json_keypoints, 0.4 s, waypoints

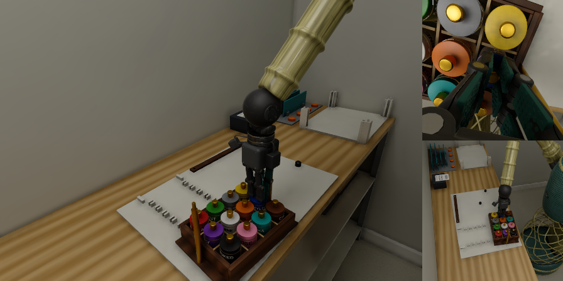R 547 62 966, 1 1 -100, 4 -100 0, 11. Base. Camera 186 482 1390, 71 -54 -44, -63 -78 -6
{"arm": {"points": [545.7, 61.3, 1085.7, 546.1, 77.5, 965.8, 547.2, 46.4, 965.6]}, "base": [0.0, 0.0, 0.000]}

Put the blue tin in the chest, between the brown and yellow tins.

{"arm": {"points": [546.3, 61.4, 1085.4, 545.8, 85.5, 965.6, 547.8, 38.8, 965.3]}, "base": [0.3, 0.0, 0.000]}
